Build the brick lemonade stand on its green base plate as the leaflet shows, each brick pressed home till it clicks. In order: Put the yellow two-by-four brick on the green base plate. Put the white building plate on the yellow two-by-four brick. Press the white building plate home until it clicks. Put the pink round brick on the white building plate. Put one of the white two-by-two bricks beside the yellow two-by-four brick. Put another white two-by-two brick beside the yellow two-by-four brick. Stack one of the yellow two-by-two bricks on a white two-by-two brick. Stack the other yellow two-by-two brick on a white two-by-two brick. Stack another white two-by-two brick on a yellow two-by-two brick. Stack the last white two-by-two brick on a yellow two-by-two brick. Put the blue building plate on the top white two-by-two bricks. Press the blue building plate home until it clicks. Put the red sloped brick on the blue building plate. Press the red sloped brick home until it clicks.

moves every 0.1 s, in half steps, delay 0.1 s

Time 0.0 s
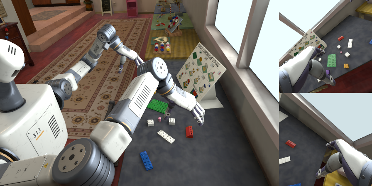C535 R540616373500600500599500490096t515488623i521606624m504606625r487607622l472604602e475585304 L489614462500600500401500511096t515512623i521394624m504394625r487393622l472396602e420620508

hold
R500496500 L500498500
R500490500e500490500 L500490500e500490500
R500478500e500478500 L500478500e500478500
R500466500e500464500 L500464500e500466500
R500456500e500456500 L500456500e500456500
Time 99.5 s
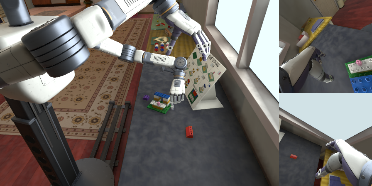C535 R542562392500600500595500470096t515488623i521606624m504606625r487607622l472604602e465532337 L547663450503600491531508595054t515500625i515407627m506456574r490460566l478461560e483608505

L549528388507480489500t500501500i499496498m501500500r500500499l501500500
L546528392506482491500r500500501
L541528407505486492500m500500501r500500501l500500501
L534528425504490495500t500504499
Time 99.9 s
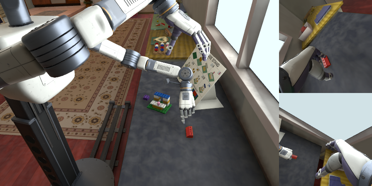C535 R542562392500600500595500470096t515488623i521606624m504606625r487607622l472604602e465532337 L557668429510599496518502598047t515496625i515410628m507456574r490460566l479461559e488609488

L522524451502494496500i500495498
L512520474t500499500i500495499
L505512490t501480500i501512501m500500498r500500498l500500499
Lt500501500i500496498m500501500r499500500l500499500
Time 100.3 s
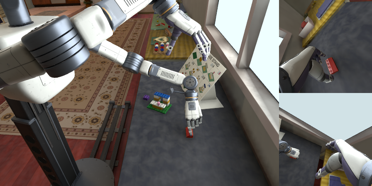C535 R542562392500600500595500470096t515488623i521606624m504606625r487607622l472604602e465532337 L562673418512599498514500599053t515500624i515407627m506456574r490460566l479461560e492608476

Lt500504500i500496498m500500501r500500501l500500501
Li500493498m500500501r500500501l500500501
Li500500499
hold
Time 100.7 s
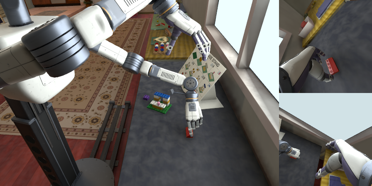C535 R542562392500600500595500470096t515488623i521606624m504606625r487607622l472604602e465532337 L562674417513599498514500599053t515499625i515405626m506457575r490460566l478461560e492608475

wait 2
L499514503t500497500i500506500
L498528504500498500500
L498534504t500497500i500506500
L498526501t500497500i500506500
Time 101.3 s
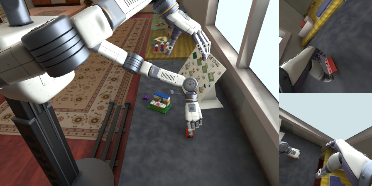C535 R542562392500600500595500470096t515488623i521606624m504606625r487607622l472604602e465532337 L562675417512599498514500599050t515498625i515410625m506457574r490460566l478461560e491609474

L500514500t500497500i500506500
L500506500t500497500i500505500
Lt500497500i500505500
Lt500497500i500501500
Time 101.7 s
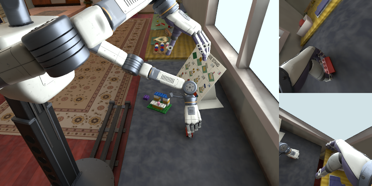C535 R542562392500600500595500470096t515488623i521606624m504606625r487607622l472604602e465532337 L562680418512599498513500599043t515495625i515417625m506457574r490460566l478461560e491609472

Lt500496500i500506500m500500499r500500499l501500499
Lt501489500i501512499m500500497r500500497l501500497
Lt501483499i502518498
L497490507m500500497r500500497l501500497
L493472516500496500500t501481499i502518498m500500497r500500497l501500497
L485458540500486500500m500500497r500500497
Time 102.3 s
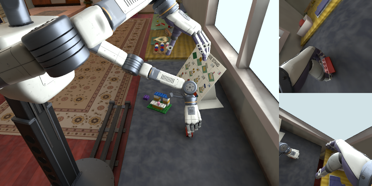C535 R542562392500600500595500470096t515488623i521606624m504606625r487607622l472604602e465532337 L562679418513599498513500599040t515493625i516420625m506457571r490460563l479461557e491609473

L471452567500472500500i501518497m500500497r500500497l500500498
L459454591500460500500m500500497r500500497l500500498e444512645
L451456603500450500500
L447458605498442501500m500500497r500499497l500499498
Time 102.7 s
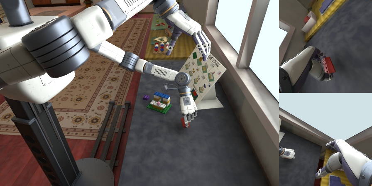C535 R542562392500600500595500470096t515488623i521606624m504606625r487607622l472604602e465532337 L557671429513599501497499600040t515493625i515420625m506456567r490460560l479461554e484613494

L449460604498438501500
L451462600498438501500
L452464602500438500500m500499498r500499499l500499499
L451464603500438500500
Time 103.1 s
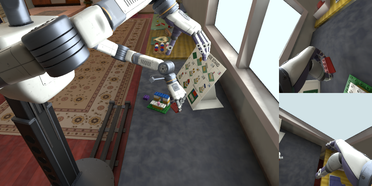C535 R542562392500600500595500470096t515488623i521606624m504606625r487607622l472604602e465532337 L547663450512599506458500591040t515493625i515420625m506456565r490459557l479460552e469609520

L449464609498440501500
L449470609498444501500r499499499l500499499
L456488597500454500500
L467508572500468500500
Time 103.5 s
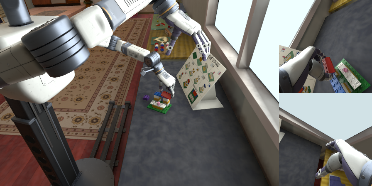C535 R542562392500600500595500470096t515488623i521606624m504606625r487607622l472604602e465532337 L537656472509599509425501567040t515493625i515420625m506455563r490458556l478459551e455597538

L481524542499482503500
L491526520501490502500
L497520507501496502500
hold
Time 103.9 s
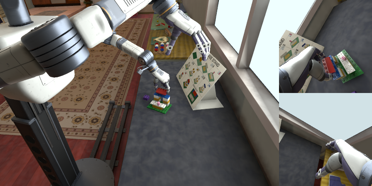C535 R542562392500600500595500470096t515488623i521606624m504606625r487607622l472604602e465532337 L532659482507599510416500554040t515493625i515420625m506455563r490458556l478458551e449590543

hold
hold
hold
hold
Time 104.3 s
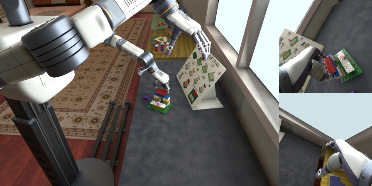C535 R542562392500600500595500470096t515488623i521606624m504606625r487607622l472604602e465532337 L532660482507599511416500554040t515493625i515420625m506455563r490458556l478458551e449591543

hold
L501502497
L502506496
L503508498
L502506499
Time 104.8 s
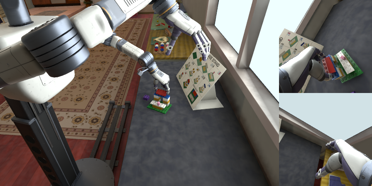C535 R542562392500600500595500470096t515488623i521606624m504606625r487607622l472604602e465532337 L532661482507599511416500554040t515493625i515420625m506455563r490458556l478458551e449592543

L500504500
hold
L500502500
hold
L500504500
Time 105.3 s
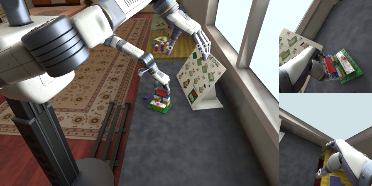C535 R542562392500600500595500470096t515488623i521606624m504606625r487607622l472604602e465532337 L532662481507599511416500554040t515493625i515420625m506455563r490458556l478458551e449593542

L500506500
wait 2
L500504500t500491500i501509499
L500502500t501500500i500501500
Lt500502500i500498500
L500500500t500504500i500496500
L500492500t500506500i500489500m500501503r500501502l500501501
L500484500497500499500m500500506r500502506l501502505
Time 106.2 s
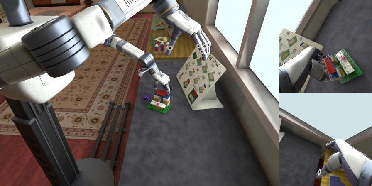C535 R542562392500600500595500470096t515488623i521606624m504606625r487607622l472604602e465532337 L533662481507599511416500554044t515496625i515418625m506455563r490458556l478458551e449593542

L498474504488500496500t500500499i500494500m500502507r500500505l500501504
L493472507477500493500t500497500m500500506r500500503l501502504
L491472508473500491500m500500505r500500502l501501504
L493478507475502490500r500500502l501501504
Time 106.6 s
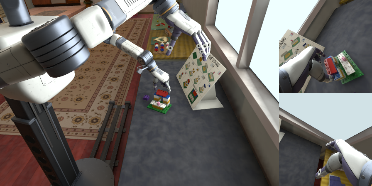C535 R542562392500600500595500470096t515488623i521606624m504606625r487607622l472604602e465532337 L532658482509600503416506553051t515499624i515409625m506457570r490459561l478460555e448587545

L497488502484502493500t500499500m500500502r500500502
Lm500500501r500500502
L500500500m500500501r500500502l500500501
Lr500500502
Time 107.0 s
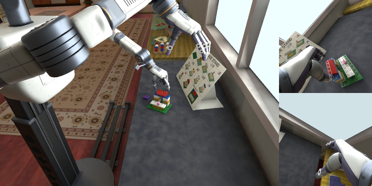C535 R542562392500600500595500470096t515488623i521606624m504606625r487607622l472604602e465532337 L531655482513599492417516553049t515497624i515409625m506456573r490459563l479461559e446579548

hold
L500500500t505498501i500497500m500500501
Lt531480499i502485497m499501515r500501507l500500501
Lt553455487i506466487m498471545r499494532l500500514
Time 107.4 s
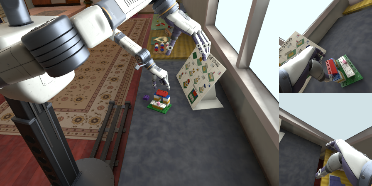C535 R542562392500600500595500470096t515488623i521606624m504606625r487607622l472604602e465532337 L531655482513599492417516553049t516497625i515408625m506456574r490459565l478461559e446579548

Lt551432468i508455475m497419544r494454553l493478540
Lt519423454i509468480m499398515r493408534l482435537
Lt489439460i507483487m500422487r494408503l481423514
Lt480465477i504493492l486439487
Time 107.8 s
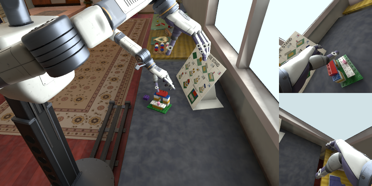C535 R542562392500600500595500470096t515488623i521606624m504606625r487607622l472604602e465532337 L531655482513599492417516553041t577431597i523364605m503385625r486417621l473440600e446579548

Lt491489492i500500499m501493494l496475485
Lt497505505i494521517m500521512r500505503
Lt494521513i490555529m499569515r502549517l502516510
Lt483535513i493581523m501596482r506589495l510558512
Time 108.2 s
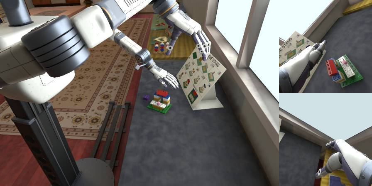C535 R542562392500600500595500470096t515488623i521606624m504606625r487607622l472604602e465532337 L531655482513599492417516553024t560399576i524363604m504357612r483363604l459381589e446579548

Lt471544503i497571508m502577455r507583462l517578482
Lt470538493m503536454r504548447l515559460
Lt481524493l510523461
Lt491511497i500505498m500501492
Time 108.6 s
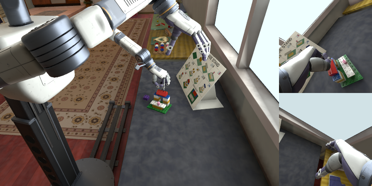C535 R542562392500600500595500470096t515488623i521606624m504606625r487607622l472604602e465532337 L531655482513599492417516553000t532443585i517447626m506455582r489458579l474459578e446579548

Lt497503499i500503499m500500497l501500495
L500506500t498502499r500500499
L500514500t497502498i500501500
L500520500i500501500
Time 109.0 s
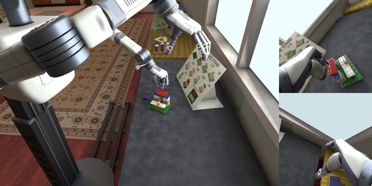C535 R542562392500600500595500470096t515488623i521606624m504606625r487607622l472604602e465532337 L531655482513599492417516553000t524454582i517451625m506456574r490460567l478461560e446579548

L500518500
L500516500
L500514500
L500514500
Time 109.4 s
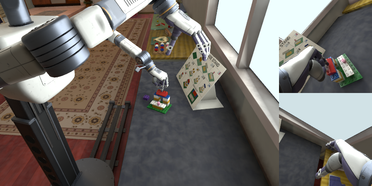C535 R542562392500600500595500470096t515488623i521606624m504606625r487607622l472604602e465532337 L531659482513599492417516553000t521456580i517452625m506456574r490460566l478461560e446583547

L499518503
L498524504
L498528504
L496534505i500497501
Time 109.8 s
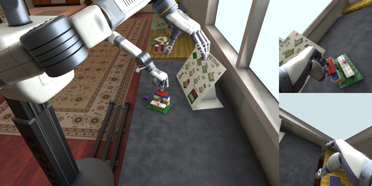C535 R541562392500600500595500470096t515488623i521606624m504606625r487607622l472604602e465532337 L532659482515599491417517553000t521456580i517454624m506456574r490460566l478461560e446584547

L497536507
L494538506i499496501
L494538506i499496501
Li499496501
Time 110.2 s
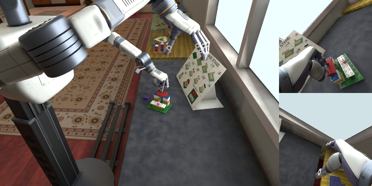C535 R541562392500600500595500470096t515488623i521606624m504606625r487607622l472604602e465532337 L532660482516598491417518553000t521456580i518455624m506456574r490460566l478461560e445585546

Li499497501
hold
L495532508i499496502
L495520508i499494502
L494504506i499494502
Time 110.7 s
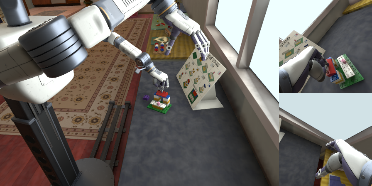C535 R541562392500600500595500470096t515488623i521606624m504606625r487607622l472604602e465532337 L532660482516598491417518553000t521456580i518455623m506456574r490460566l478461560e446586546

L497494507i499493502
L499478506i499496501
L500446504i499497501
L498422504i500501500e513414513
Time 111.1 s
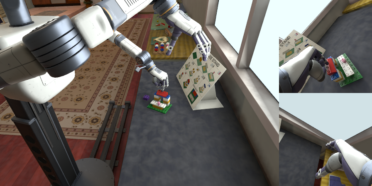C535 R542562392500600500595500470096t515488623i521606624m504606625r487607622l472604602e465532337 L532657483513599492417516553000t521456580i517449625m506456574r490460566l478461560e446582547

L498428504i500503499e491452512
L495450508498500501500i501504499e470500509
L496464517e459530506
L500464519
